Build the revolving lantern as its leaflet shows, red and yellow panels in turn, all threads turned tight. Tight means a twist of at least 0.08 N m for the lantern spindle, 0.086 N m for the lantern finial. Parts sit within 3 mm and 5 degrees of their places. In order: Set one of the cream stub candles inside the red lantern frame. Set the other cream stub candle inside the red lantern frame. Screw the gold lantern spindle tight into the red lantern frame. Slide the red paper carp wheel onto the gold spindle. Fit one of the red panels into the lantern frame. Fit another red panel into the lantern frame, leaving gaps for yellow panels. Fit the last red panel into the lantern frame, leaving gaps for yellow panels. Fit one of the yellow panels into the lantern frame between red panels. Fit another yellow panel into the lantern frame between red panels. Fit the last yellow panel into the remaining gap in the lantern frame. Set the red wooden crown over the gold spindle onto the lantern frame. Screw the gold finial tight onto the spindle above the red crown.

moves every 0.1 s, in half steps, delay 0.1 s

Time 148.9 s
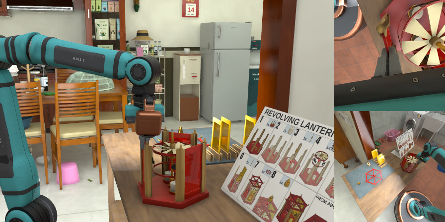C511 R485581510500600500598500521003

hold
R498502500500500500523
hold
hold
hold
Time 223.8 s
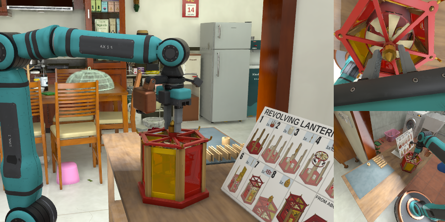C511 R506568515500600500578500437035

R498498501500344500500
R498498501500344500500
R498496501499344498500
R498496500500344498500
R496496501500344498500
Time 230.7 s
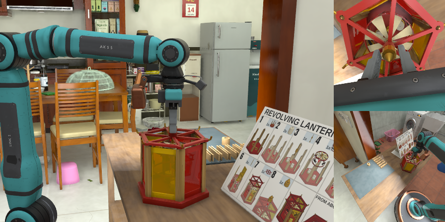C511 R506569515500600500504500400035

R498498500500372500500
R498498502500356500500
R497498501500352500500
R497498501501350498500
R497498500501350499500
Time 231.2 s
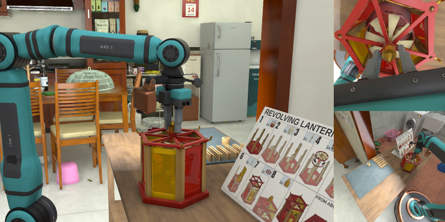C511 R506569515500600500577500436035

R497498499502348499500
R496498502499348498500
R496498501500348498500
R496496502500350498500
R498496502500350498500
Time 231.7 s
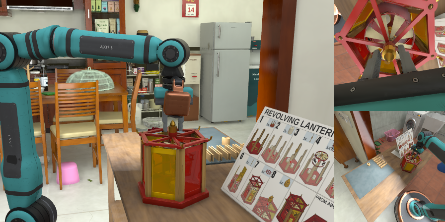C511 R506569515500600500595500531035

R497498501501350498500
R497498500500348500500
R497498500500348500500
R498498501500348500500
R498498501501350497500
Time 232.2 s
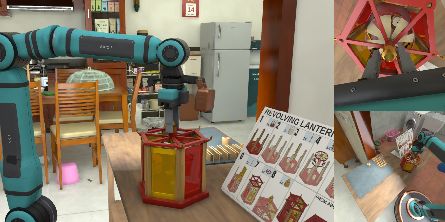C511 R506569515500600500524500597035

R498498500502350498500
R498496500502350498500
R498496499500348500500
R497498501500348500500
R497498500500348500500
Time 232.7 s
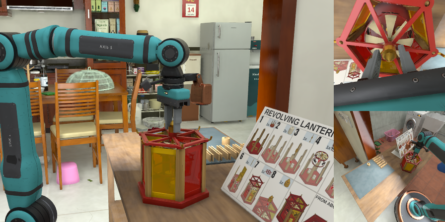C511 R506568515500600500431500572035

R498498501502350499500
R498498501502350499500
R498498501500350500500
R498498500500348500500
R498498500500348500500
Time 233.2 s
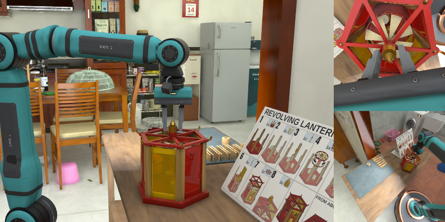C511 R506569515500600500402501481035

R497498501500348500500
R497498501500378500500
R497498500500420500500
hold
hold
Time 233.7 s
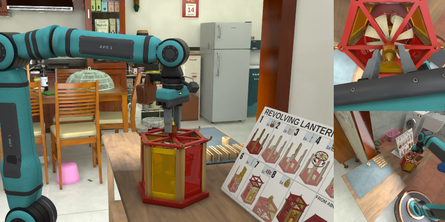C511 R506569515500600501448501415035

R498496501
hold
R498496501500500500465
hold
hold
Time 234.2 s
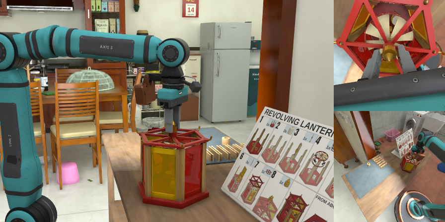C511 R506568515500600501451500413025

R497498502
hold
R497498502500528500500
R498498501500572500500
R498498501500612500500
R498498501500636500500
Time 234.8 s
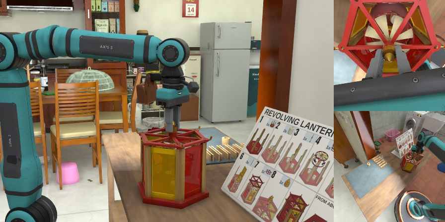C511 R506568515500600500429500430025

R497498500500644500500
R497498501500648500500
R497498501499650502500
R498498502500650502500
R496498502500650502500
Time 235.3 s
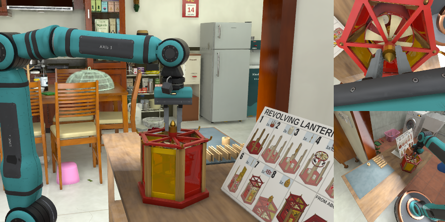C511 R506568515500600500401500510025

R496498501500650500500
R496498502500650500500
R498498501500650500500
R499498501499650501500
R497498501499650502500
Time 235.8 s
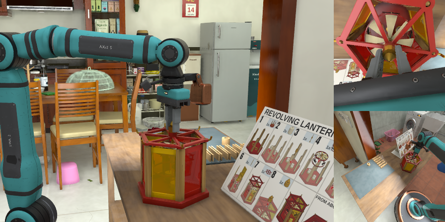C511 R506569515501600500464500593025

R497498501500650500500
R498498502500650500500
R498498500500650500500
R498498500500650500500
R498498501500652500500
